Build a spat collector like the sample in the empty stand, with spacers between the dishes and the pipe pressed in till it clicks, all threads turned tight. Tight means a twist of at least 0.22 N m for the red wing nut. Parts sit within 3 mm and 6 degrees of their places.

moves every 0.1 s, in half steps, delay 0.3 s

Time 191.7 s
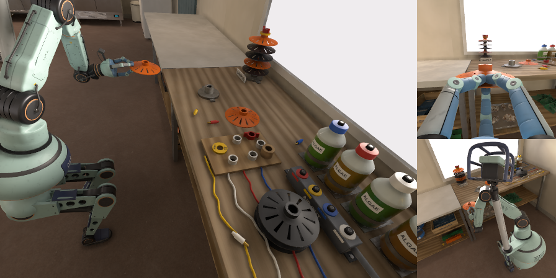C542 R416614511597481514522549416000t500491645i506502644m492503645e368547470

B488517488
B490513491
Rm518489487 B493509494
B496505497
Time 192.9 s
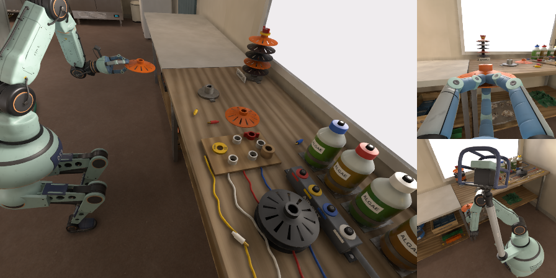C542 R410615515598482509517549414000t500491645i506501644m492504645e360548477

R504574489500502517500
R504584485500504517500t500513492i482494487m519487486
R504590482501506519500t500515491i479492485m521486484
R506588481501508519500t500517489i477491483m524485481
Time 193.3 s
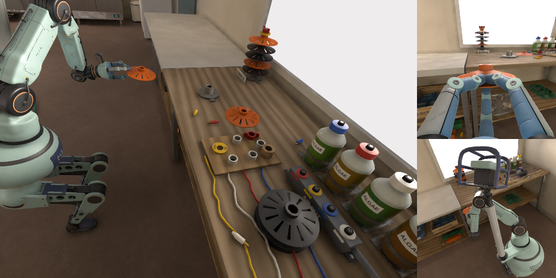C542 R410628513599491508511550414000t500491645i506501644m492504645e361552481

R505588476501508519500t500518489i476491482m525484480
R503588478501508519500
R504590475500508517500
R505588474498508514500
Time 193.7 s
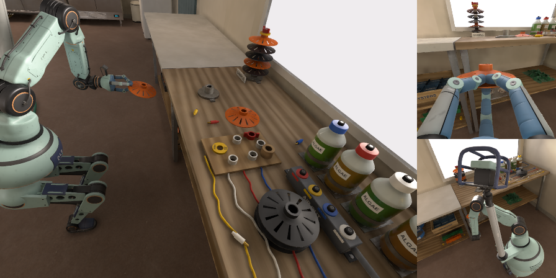C542 R411648509600504502500552415000t500492644i506501644m492504645e362562488

R504586472495508514500
R505584469494508512500
R508586467494506509500
R510586470493506508500
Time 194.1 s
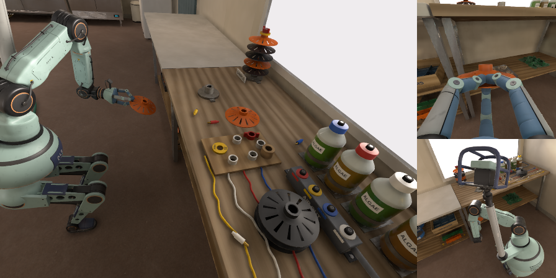C542 R412668503599515496489550414000t500492644i505501644m492504645e365574494

R513586470493506508500
R514586472496506508500
R518586474498506507500
R521586475499506506500
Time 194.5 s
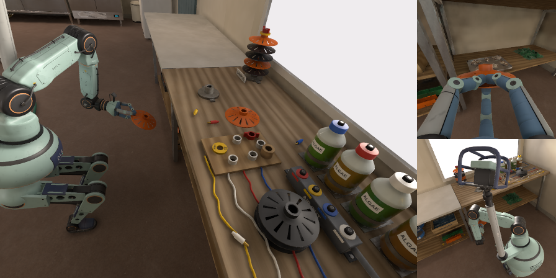C542 R414687496597521490481545413000t500492644i505501644m492504645e370590498

R524586475501504504500
R526584478501502504500
R530582480502502503500
R533584478504502502500
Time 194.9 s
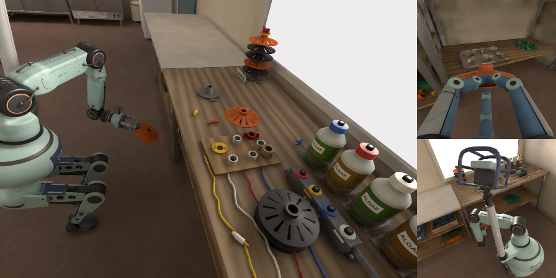C542 R419707490596524485476543413000t500492644i505501644m492504645e375607498

R536584478504500502500
R537578480506500501500
R534568482506500501500
R531556485504498499500
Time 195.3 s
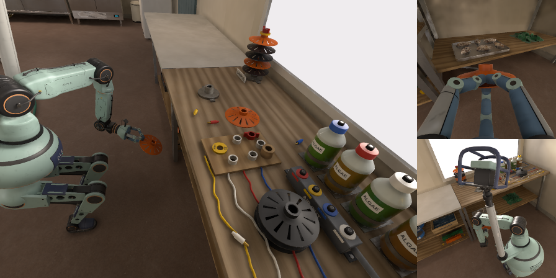C542 R426725485595526484474545415000t500492644i505501644m492504645e382624494

R522538489i476492482m524483479
R512524493503498500500
R506510498
R503502500
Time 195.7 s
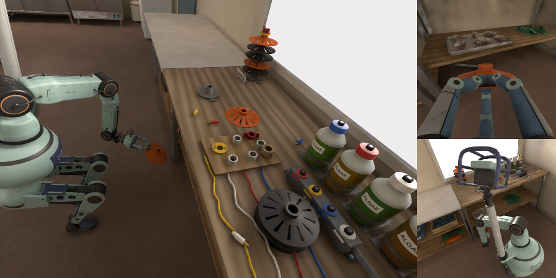C542 R433738482596525485474548416000t500492644i505501644m492504645e386637488

hold
hold
R502506506501498502500
R505516514501496504500
